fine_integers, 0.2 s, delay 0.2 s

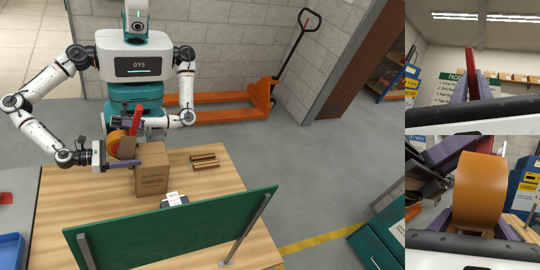R 465 -65 1023, 6 100 -4, 100 -6 0, 84. L 469 -70 1183, 78 10 62, -7 -97 24, 22. Base. Camera 1149 -167 1793, -65 36 -67, 34 93 17
46477,-6535,102290,-12833,-12066,-12325,8410,46903,-7029,118298,12661,2817,26751,2179,0,0,0

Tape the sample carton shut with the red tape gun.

46469,-6642,101615,-13035,-12141,-12164,8410,47063,-6131,120492,12723,2564,26867,0,9,4,2
